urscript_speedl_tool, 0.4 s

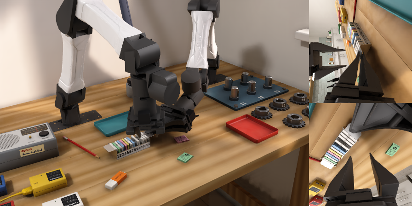R -30 484 809, 3 100 3, 100 -3 -3, 44. L -29 516 874, -60 40 -70, 28 92 28, 6. Camera 1347, -1 44 90, 100 3 0

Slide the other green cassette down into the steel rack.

speedl(in_tool([-0.035, 0.156, 0.006, 0.03, -0.06, 1.16]), a=5) # right
rq_move(106) # right
speedl(in_tool([0.000, 0.000, 0.000, 0.00, 0.00, 0.00]), a=5) # left
rq_move(246) # left
